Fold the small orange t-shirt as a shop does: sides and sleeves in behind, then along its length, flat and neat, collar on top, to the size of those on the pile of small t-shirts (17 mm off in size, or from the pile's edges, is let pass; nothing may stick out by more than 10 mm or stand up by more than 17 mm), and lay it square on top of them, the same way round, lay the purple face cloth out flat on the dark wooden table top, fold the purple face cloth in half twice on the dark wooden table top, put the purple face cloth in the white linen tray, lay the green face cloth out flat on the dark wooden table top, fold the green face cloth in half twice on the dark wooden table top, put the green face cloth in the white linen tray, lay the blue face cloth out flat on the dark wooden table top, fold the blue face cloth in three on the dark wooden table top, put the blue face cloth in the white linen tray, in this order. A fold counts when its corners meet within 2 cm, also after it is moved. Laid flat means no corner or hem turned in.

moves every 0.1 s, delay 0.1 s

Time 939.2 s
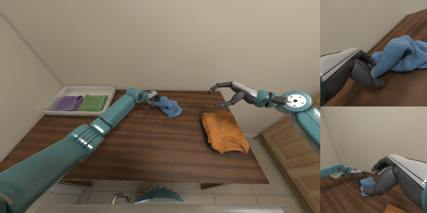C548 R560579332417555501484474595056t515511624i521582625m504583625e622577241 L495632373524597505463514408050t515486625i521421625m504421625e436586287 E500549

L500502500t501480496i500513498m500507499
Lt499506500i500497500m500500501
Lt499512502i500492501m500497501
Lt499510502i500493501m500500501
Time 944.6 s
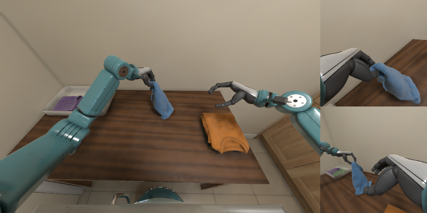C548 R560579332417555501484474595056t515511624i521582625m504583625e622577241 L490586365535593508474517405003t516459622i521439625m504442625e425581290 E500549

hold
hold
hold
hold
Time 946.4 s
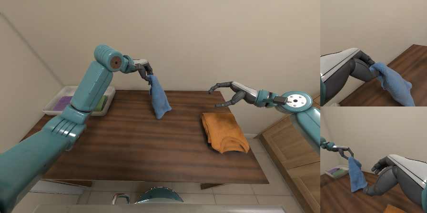C548 R560579332417555501484474595056t515511624i521582625m504583625e622577241 L487573363538592509477519405003t516459622i521439625m504442625e422576293 E500549

L493467493500499497500
L493468493501498498500
L493468493501498498500
L493467493501498498500
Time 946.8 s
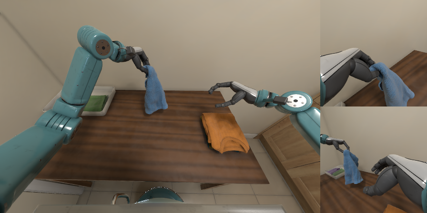C548 R560579332417555501484474595056t515511624i521582625m504583625e622577241 L485559360542590511480521404003t516459622i521439625m504442625e421570295 E500549

L492467493501498497500
L492467492501497497500
L493469492501497498500
L494475494501498499500
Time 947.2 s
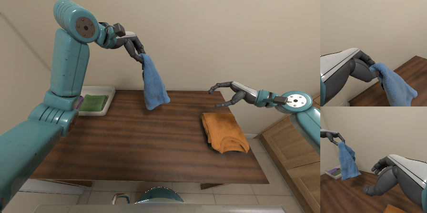C548 R560579332417555501484474595056t515511624i521582625m504583625e622577241 L482545357544588514484523404003t516459622i521439625m504442625e420564298 E500549

L495482496500499499500
L497490498
hold
hold
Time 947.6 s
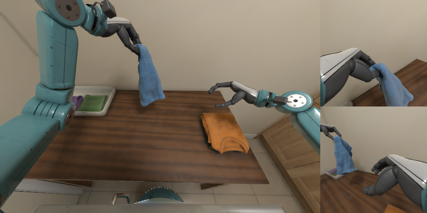C548 R560579332417555501484474595056t515511624i521582625m504583625e622577241 L480539355545588515486523404003t516459622i521439625m504442625e420561299 E500549

hold
hold
hold
hold
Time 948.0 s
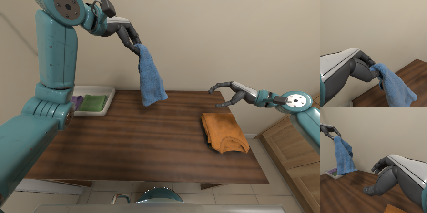C548 R560579332417555501484474595056t515511624i521582625m504583625e622577241 L480539355545588515486523404003t516459622i521439625m504442625e420561299 E500549

B497503500
B489509500
B478518501
L498498497501500499500 B468526501
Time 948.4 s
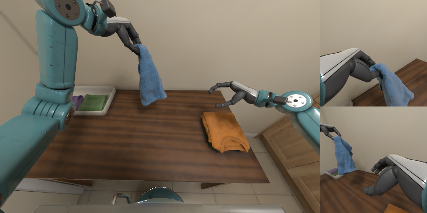C548 R559579332417555501484475595056t515511624i521582625m504583625e620577239 L480539355545588514486523404003t516459622i521439625m504442625e418561296 E500549

B460533501
B456537501
B455538502
B456536502
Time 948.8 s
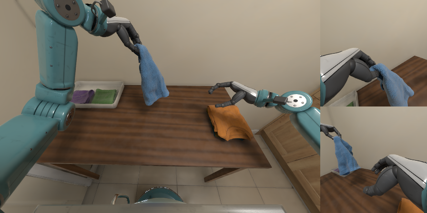C548 R560579332417555501484474595056t515511624i521582625m504583625e622577241 L480538355546588515486524404003t516459622i521439625m504442625e420561299 E500549

B461532501
B470525500
B480517500
B491507501
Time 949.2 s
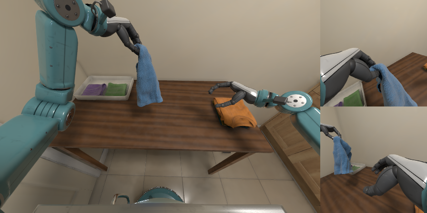C548 R560579332417555501484474595056t515511624i521582625m504583625e622577241 L480538355546587515486524404003t516459622i521439625m504442625e420562299 E500549

hold
hold
hold
hold
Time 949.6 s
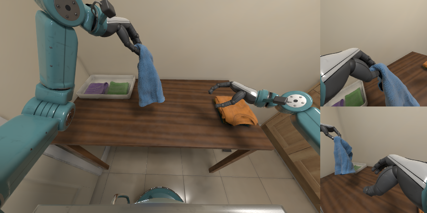C548 R560579332417555501484475595056t515511624i521582625m504583625e622577241 L480539355546588515486524404003t516459622i521439625m504442625e420561298 E500549

hold
hold
hold
hold
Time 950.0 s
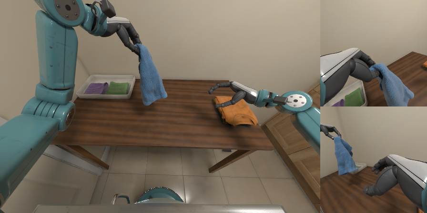C548 R560579332417555501484474595056t515511624i521582625m504583625e622577241 L480538355546588515486524404003t516459622i521439625m504442625e420561299 E500549

hold
hold
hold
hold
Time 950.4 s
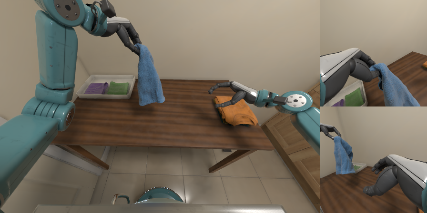C548 R560579332417555501484474595056t515511624i521582625m504583625e622577241 L480538355546588515486524404003t516459622i521439625m504442625e420561299 E500549

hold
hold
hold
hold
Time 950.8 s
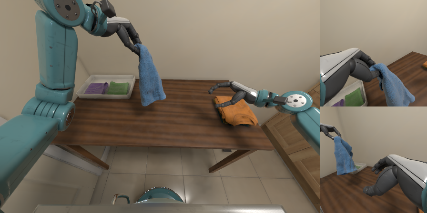C548 R560579332417555501484474595056t515511624i521582625m504583625e622577241 L480538355546588515486524404003t516459622i521439625m504442625e420561299 E500549

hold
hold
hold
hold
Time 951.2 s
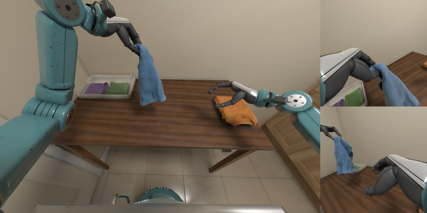C548 R560579332417555501484474595056t515511624i521582625m504583625e622577241 L480538355546588515486524404003t516459622i521439625m504442625e420561299 E500549

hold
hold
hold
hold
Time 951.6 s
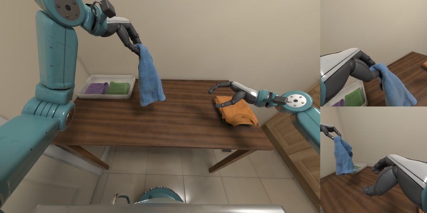C548 R560579332417555501484474595056t515511624i521582625m504583625e622577241 L480538355546588515486524404003t516459622i521439625m504442625e420561299 E500549

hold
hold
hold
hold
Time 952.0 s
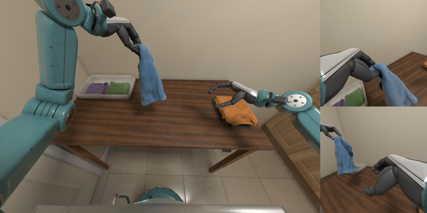C548 R560579332417555501484474595056t515511624i521582625m504583625e622577241 L480538355546588515486524404003t516459622i521439625m504442625e420561299 E500549

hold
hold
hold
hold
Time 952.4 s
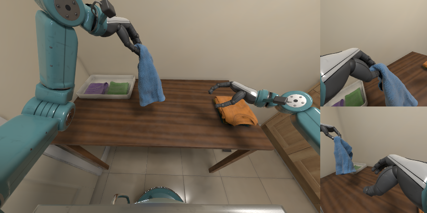C548 R560579332417555501484474595056t515511624i521582625m504583625e622577241 L480538355546588515486524404003t516459622i521439625m504442625e420561299 E500549

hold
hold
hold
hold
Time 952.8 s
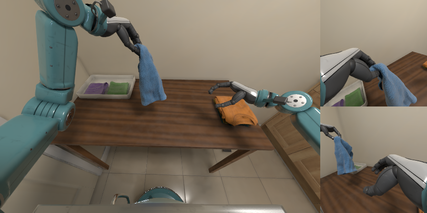C548 R560579332417555501484474595056t515511624i521582625m504583625e622577241 L480538355546588515486524404003t516459622i521439625m504442625e420561299 E500549

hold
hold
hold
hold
